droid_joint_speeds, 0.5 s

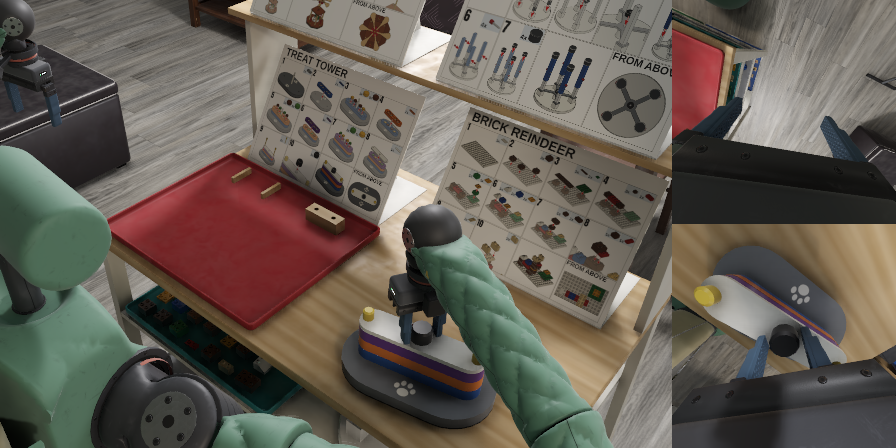R joints 119 85 -99 138 -74 101 6, 465 -402 116, 0 -1 -100, 75 -66 0, 46. L joints 122 87 -92 119 107 -115 35, 517 551 227, 0 0 -100, 0 100 0, 110. Torso joints 453. Camera -339 -710 989, 68 40 -61, 52 -86 1

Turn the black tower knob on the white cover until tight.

[0.04, 0.01, -0.04, 0.00, 0.01, -0.02, -0.30, 0.77, 0.00, 0.00, 0.00, 0.00, 0.00, 0.00, 0.00, 0.00, 0.000]
